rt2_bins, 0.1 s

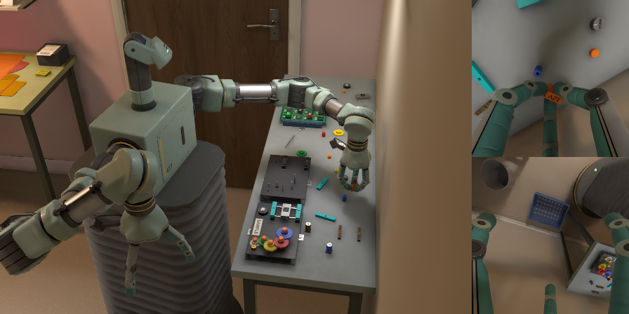R 285 -445 320, 0 0 -100, 0 100 0, 142, tips 0 -82 147, 71 41 147, -71 41 147. L 573 260 60, 0 0 -100, -4 100 0, 10, tips 0 13 147, 11 -6 146, -12 -7 147. Base. Camera 788 -1107 1164, -33 74 -59, 92 38 -4

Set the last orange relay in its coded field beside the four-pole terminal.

0 128 128 128 128 128 128 0 128 128 128 128 128 128 128 128 128 118 144 129 128 128 138 255 128 128 128 128 128 128 128 128 128 128 128 128
